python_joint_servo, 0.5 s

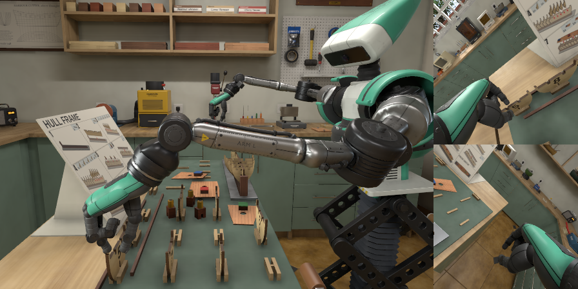R joints 126 78 -110 88 100 -63 -9, 547 -438 172, 0 0 -100, 96 28 0, 5, tips 15 33 124, 16 61 125, 6 43 74, -10 40 66, -22 39 60. L joints 73 56 -46 53 67 -63 -4, 644 533 74, 1 0 -100, -99 -12 -1, 4, tips 15 -33 124, 16 -61 126, 6 -43 74, -10 -40 66, -22 -39 60. Torso joints 242. Base. Camera 442 970 335, 8 -98 -19, -100 -8 1
right.servo_j([2.206, 1.369, -1.912, 1.530, 1.753, -1.092, -0.152])
right.gripper.move(0.005)
right.move_thumb(0.015, 0.033, 0.124)
right.move_index(0.016, 0.061, 0.125)
right.move_middle(0.006, 0.043, 0.074)
right.move_ring(-0.010, 0.040, 0.066)
right.move_little(-0.022, 0.039, 0.060)
left.servo_j([1.278, 0.969, -0.801, 0.921, 1.162, -1.094, -0.062])
left.gripper.move(0.004)
left.move_thumb(0.015, -0.033, 0.124)
left.move_index(0.016, -0.061, 0.126)
left.move_middle(0.006, -0.043, 0.074)
left.move_ring(-0.010, -0.040, 0.066)
left.move_little(-0.022, -0.039, 0.060)
torso.move(0.242)
base.move(0.000, 0.000, 0.000)

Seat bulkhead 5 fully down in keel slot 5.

right.move_thumb(0.015, 0.032, 0.124)
right.move_index(0.015, 0.061, 0.125)
right.move_middle(0.006, 0.044, 0.074)
right.move_little(-0.021, 0.039, 0.060)
left.servo_j([1.269, 0.968, -0.800, 0.921, 1.163, -1.083, -0.062])
left.gripper.move(0.005)
left.move_thumb(0.015, -0.034, 0.124)
left.move_index(0.016, -0.060, 0.126)
left.move_ring(-0.010, -0.041, 0.066)
left.move_little(-0.021, -0.039, 0.059)
